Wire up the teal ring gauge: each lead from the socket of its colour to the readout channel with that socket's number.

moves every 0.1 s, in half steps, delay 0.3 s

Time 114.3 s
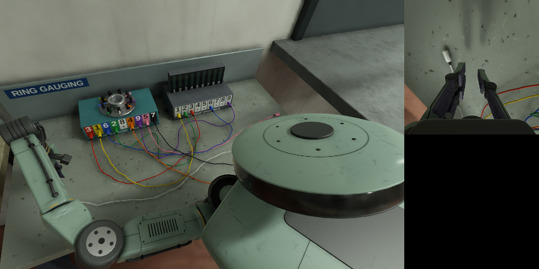C550 R393680339499600500491500600023e457639278

R497506485
R500500500498500499500
hold
R500502500
R500518500500502500500
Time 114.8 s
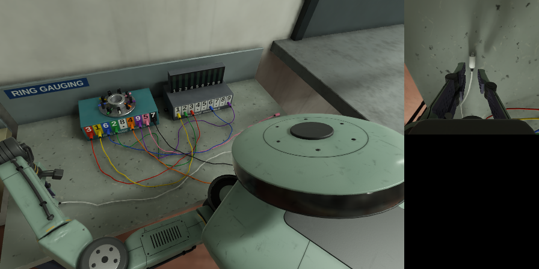C550 R391683329500600500476500597023e459640273

R501538503500504500500
R501548503501504498500
R499546502500502500477
R500530500
hold
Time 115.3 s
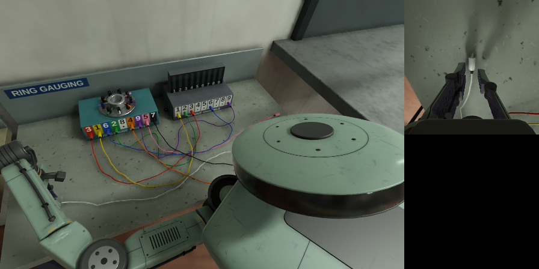C550 R391690330500600500478501598023e459644272

hold
hold
hold
R500498500
R500480500e503486504
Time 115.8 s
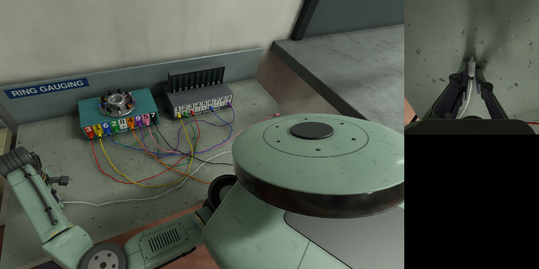C550 R391694330500600499478501598013e459646271

R501458503500502500500e502476510
R517442527500516500500e501470516
R536438555500532500500e500466522
R553454580500546500500
R562476593501554498500
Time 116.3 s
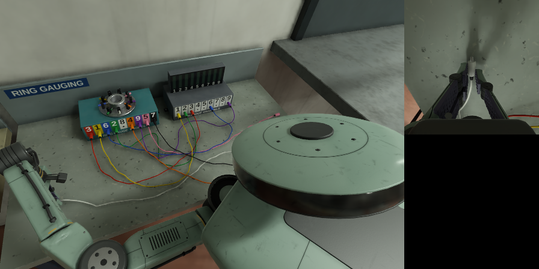C550 R392686332500600500483500599013e459642273

R565492600501560498500e483498536
R568496603501562498500e482498543
R567496601500560500500e479500548
R566496598501560498500e478502554
R566496598501560498500e479500561
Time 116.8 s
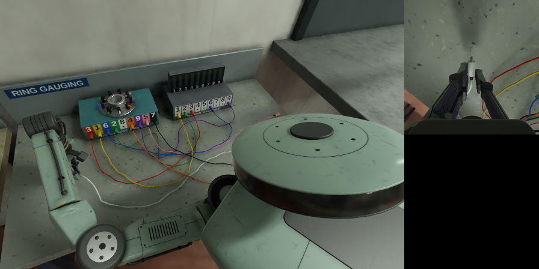C550 R408679356500600500533500595013e456638282

R569496602501562498500e480502568
R565496600500560500500e482502572
R563498599500558500500e484504578
R553510600501548498500e487508581
R543524599503536499500e489512582
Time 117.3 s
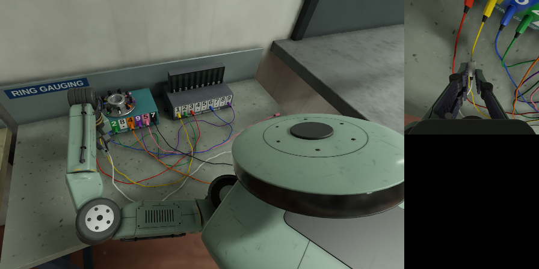C550 R427678383500600499579500562013e450639299

R522532579502520501500
R503532551502508501500
R494522524
R496510507
hold
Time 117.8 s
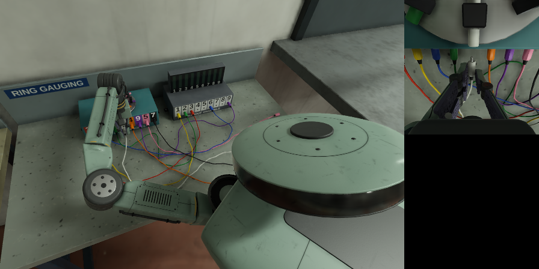C550 R435684405500600499593500537013e448642318

hold
R496498503500498500500
R494498508502496501500
R494500511
R493500512
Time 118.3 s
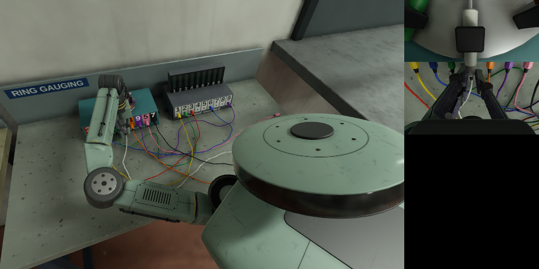C550 R435685407500600500593500538013e447643319

R493500517
R491500522
R488500523
R490500519
R495500506
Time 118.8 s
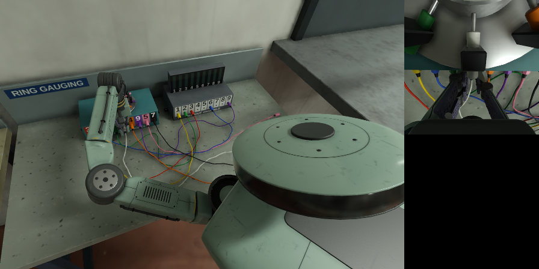C550 R433685409501600499592500539013e448643323

R499500497
R500500496
hold
hold
R499500497500500500510
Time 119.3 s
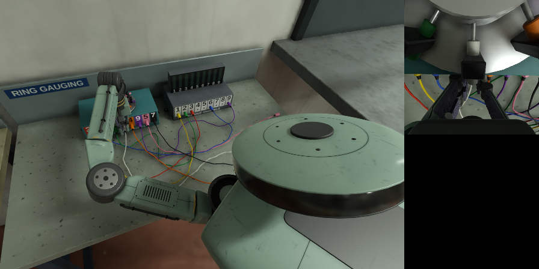C550 R433685410500600501592500539013e447643322

hold
hold
R500500500
hold
hold
R502488496e504486497
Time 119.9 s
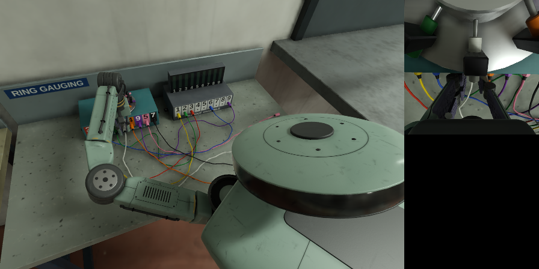C550 R433685409500600501592500539023e447643322

R505466491
R528454485500506500500
R568456482500516500500
R600470482500532500500e506482480
R614488485500546500500e503490486
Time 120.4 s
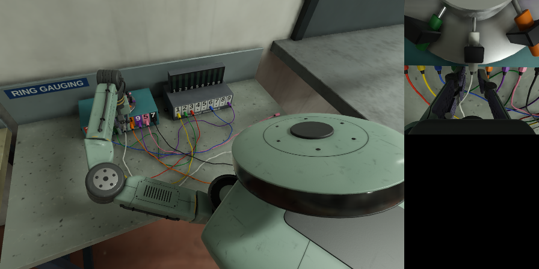C550 R436679408500600501593500537023e448640320

R617500487498554499500e500500496
R619504488498558499500e499504506
R619506488499558497500e499506515
R621506489499560497500
R618504490499560497500
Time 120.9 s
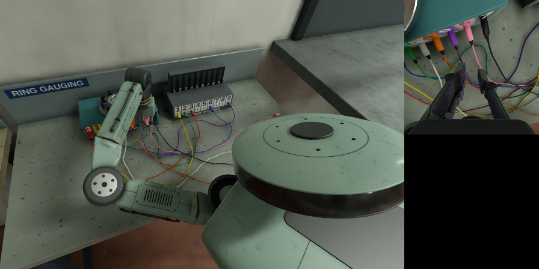C550 R468676403499600501600501491023e449638317

R621504489499560497500
R621504489498560499500e506498553
R619504488498558499500e511494560
R621504489499558497500e516496572
R621504489499558497500e520498578
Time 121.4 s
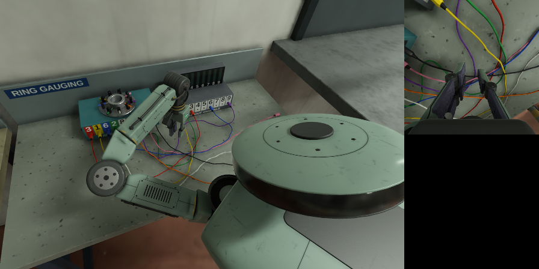C550 R497677400499600500584501445023e449639327

R619504488498558499500e527494586
R624504488498560499500e535492593
R621504489499560497500e545494596
R619506488499558497500e554494596
R618512490501554498500e563494596
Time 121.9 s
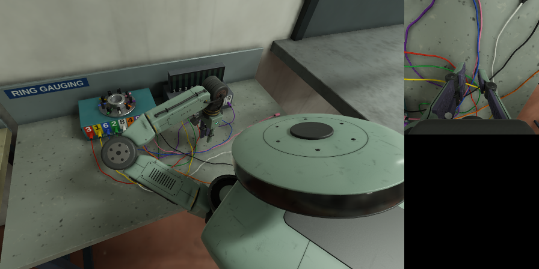C550 R529678397499600500543500410023e456637349

R618520490501550498500e571494594
R602522490501536498500e568494576
R576520493499520497500e555494554
R547514497
R521508500
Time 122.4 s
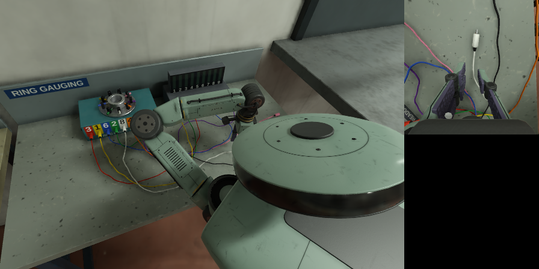C550 R562682394499600500496500400023e474634373

hold
R500500500500500500500
hold
hold
hold
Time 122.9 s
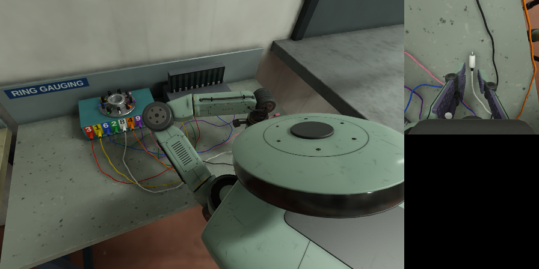C550 R566683393500600500495500400023e478634377

R498522499
R499544497503502499500
R499548497
R501540498500500500477
R500524500
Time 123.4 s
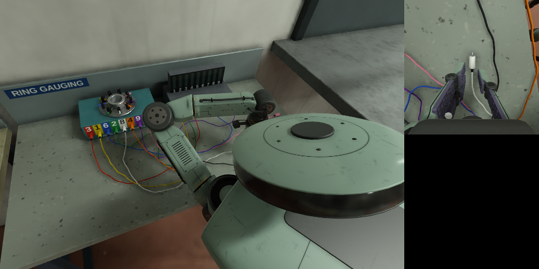C550 R566688393500600500494500400023e477636378

R500510500
hold
hold
hold
R500496500
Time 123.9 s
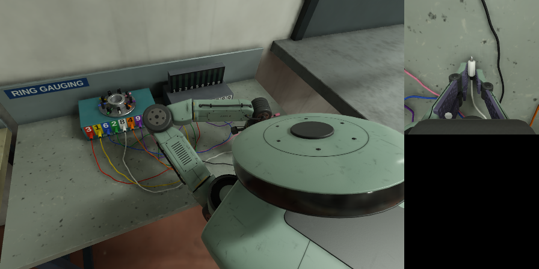C550 R566694393500600500494500400013e477638379

R500478500
R500456504500494500500e503476490
R494442524500470500500e504466484
R487440547500444500500e503484495
R481458562500428500500e503492499
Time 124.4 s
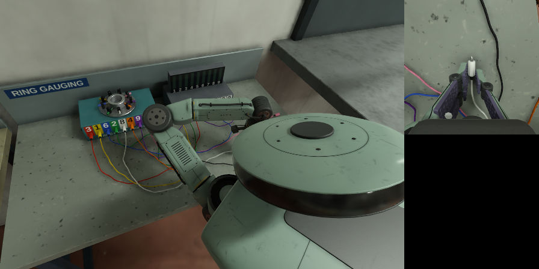C550 R566687394500600501498501400013e477636378

R481478571500420500500e505486496
R479490575500416500500e506502505
R479494575502416501500
R479496575502418501500
R481496576502418501500e512494507
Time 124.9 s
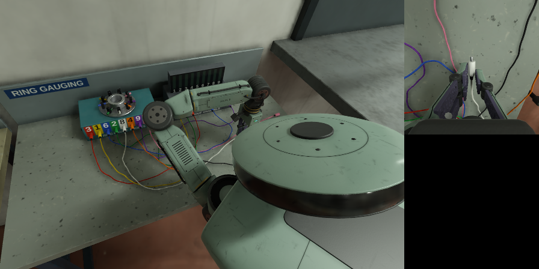C550 R561679412500600500564499423013e478633377

R481496576503418499500e512508515
R478496577501416498500
R479496575500416500500
R479500575502420501500e523500517
R476512580502430501500e522522527
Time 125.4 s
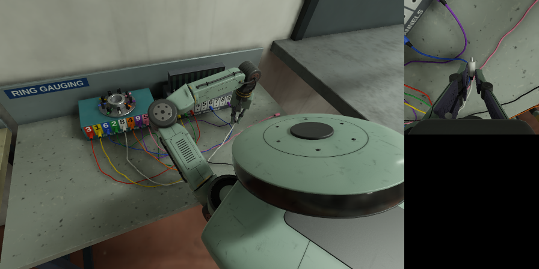C550 R556678430501600500598499482013e482633380

R474526579502444501500
R478532563502468501500
R488530541
R493518517
R497508505
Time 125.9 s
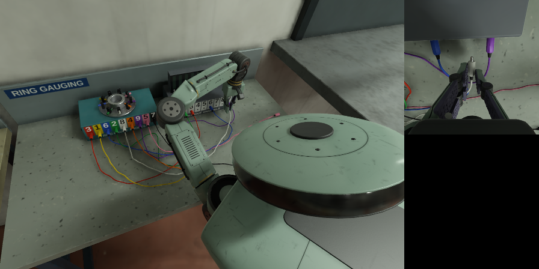C550 R549682450500600500593500538013e488637386

hold
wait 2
R501500503500498500500
R501502507
R498502512
R494502515
